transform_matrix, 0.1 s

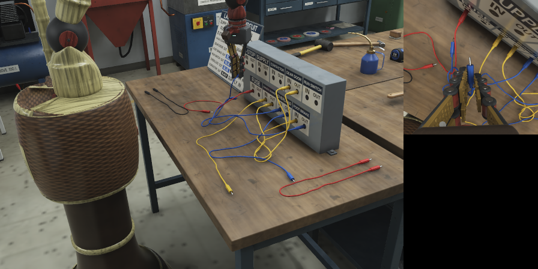R 623 -25 193, 1 1 -100, 58 -82 -1, 10. Base. Camera -33 -1325 716, 31 82 -47, 92 -38 -7
matrix: 0.817 0.577 0.009 0.623 0.577 -0.817 0.014 -0.025 0.015 -0.006 -1.000 0.193; gripper: 0.010
base: 0.000 0.000 0.000

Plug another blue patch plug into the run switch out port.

matrix: 0.874 0.485 0.002 0.621 0.485 -0.874 0.005 -0.086 0.005 -0.003 -1.000 0.205; gripper: 0.000
